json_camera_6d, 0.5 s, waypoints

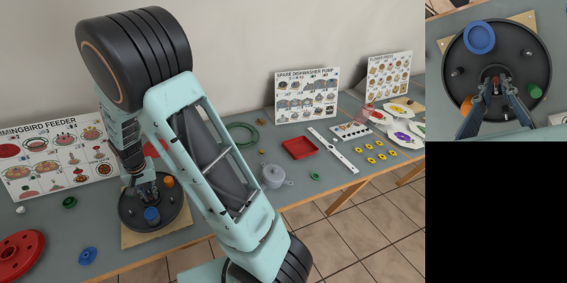R -238 205 701, 1 71 70, -95 24 -22, 19. Base. Camera 728, 0 -70 -71
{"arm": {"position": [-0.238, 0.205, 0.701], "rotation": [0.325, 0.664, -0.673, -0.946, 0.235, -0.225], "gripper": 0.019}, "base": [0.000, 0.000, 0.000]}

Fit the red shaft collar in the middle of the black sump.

{"arm": {"position": [-0.238, 0.209, 0.705], "rotation": [0.324, 0.666, -0.672, -0.946, 0.230, -0.229], "gripper": 0.031}, "base": [0.000, 0.000, 0.000]}
